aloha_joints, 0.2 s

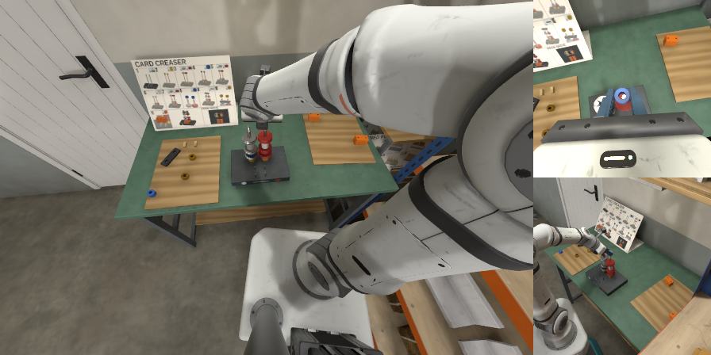R joints -38 -5 130 -49 29 -108, 464 208 249, 64 3 -77, 6 -100 0, 26. Torso joints 449. Base. Camera -8 156 646, 53 5 -85, 9 -100 0
[-0.656, -0.082, 2.265, -0.849, 0.509, -1.882, 0.24, 0.449, 0.000, 0.000, 0.000]

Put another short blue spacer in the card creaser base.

[-0.650, -0.084, 2.271, -0.852, 0.504, -1.882, 0.00, 0.449, 0.000, 0.000, 0.000]
